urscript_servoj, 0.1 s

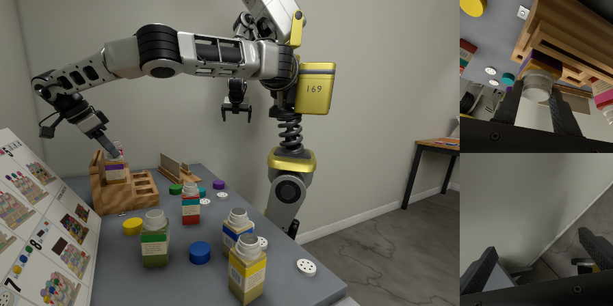R joints 142 -7 -132 135 -60 67 0, 254 -164 252, 12 -64 -76, -98 -19 0, 110. L joints 89 49 -109 49 130 -93 55, 480 366 183, -27 -46 -84, 86 -51 0, 37. Torso joints 487. Base. Camera -21 835 344, 28 -93 -25, -95 -30 4
servoj([2.4830, -0.1293, -2.3010, 2.3493, -1.0453, 1.1678, 0.0041]) # right
rq_move(0) # right
servoj([1.5555, 0.8593, -1.9088, 0.8584, 2.2707, -1.6193, 0.9541]) # left
rq_move(170) # left
set_torso([0.487])
set_base([0.000, 0.000, 0.0000])

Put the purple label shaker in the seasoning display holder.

servoj([2.4845, -0.1281, -2.3001, 2.3502, -1.0445, 1.1685, 0.0037]) # right
servoj([1.5544, 0.8644, -1.9130, 0.8731, 2.2631, -1.6085, 0.9611]) # left
rq_move(142) # left
set_base([0.000, 0.000, -0.0004])
